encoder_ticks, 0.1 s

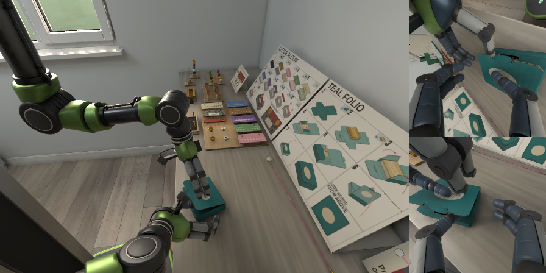R joints -9 -33 107 64 -55 20, 372 -72 844, 78 28 -57, 40 -91 11, 54, tips 0 -36 146, 12 35 146, -12 35 146. L joints -25 -12 111 5 -90 -64, 380 -25 887, 9 -74 -67, 6 67 -74, 48, tips 0 33 146, 12 -32 147, -12 -32 147. Torso joints 703. Base. Camera 295 -342 1346, 24 74 -63, 94 -33 -3
1949,1678,3262,2775,1422,2279,54,0,-36,146,12,35,146,-12,35,146,1766,1913,3311,2100,1021,1322,48,0,33,146,12,-32,147,-12,-32,147,703,0,0,2048

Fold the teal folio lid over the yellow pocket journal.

1943,1678,3259,2766,1428,2284,55,0,-37,146,12,35,146,-12,35,146,1766,1914,3309,2099,1022,1322,50,0,34,146,12,-33,147,-12,-32,147,703,0,0,2048
